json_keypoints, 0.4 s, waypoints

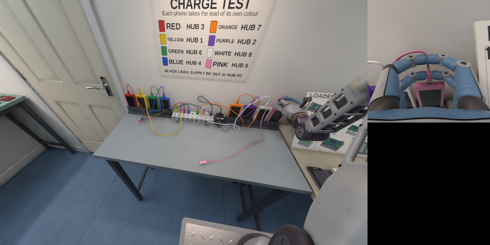R 948 -269 1044, 100 -5 -3, -5 -100 -4, 0, tips 19 -7 129, 18 3 130, -18 12 129, -18 -11 129. Base. Head 9 42. Camera 282 202 1415, 73 11 -67, 15 -99 0
{"arm": {"points": [828.4, -263.5, 1047.3, 948.7, -259.0, 1044.4, 947.7, -278.9, 1043.5], "thumb": [18.6, -7.3, 129.1], "index": [18.4, 3.1, 130.3], "middle": [-18.4, 11.6, 129.0], "ring": [-18.4, -10.5, 128.6]}, "base": [0.0, 0.0, 0.000], "head": [0.151, 0.740]}

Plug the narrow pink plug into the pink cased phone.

{"arm": {"points": [828.8, -263.0, 1036.1, 949.1, -258.4, 1033.2, 948.2, -278.4, 1032.4], "thumb": [18.5, 5.0, 120.8], "index": [18.4, -17.1, 114.6], "middle": [-18.4, -8.2, 116.6], "ring": [-18.4, 8.6, 117.1]}, "base": [0.0, 0.2, 0.000], "head": [0.150, 0.740]}
